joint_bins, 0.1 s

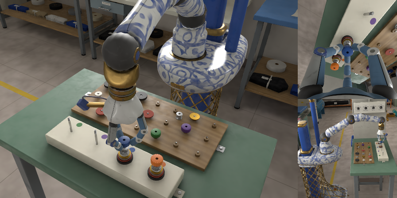R joints -8 53 0 49 -1 77 -171, 670 87 985, 0 -1 -100, -100 0 0, 26, tips 0 -21 147, 18 10 147, -18 11 146. Torso joints 541. Base. Camera 1065 374 1498, -69 -38 -62, -50 87 2

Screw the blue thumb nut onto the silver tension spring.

128 128 128 129 128 127 128 19 128 128 128 128 128 128 128 128 128 128 128 128 128
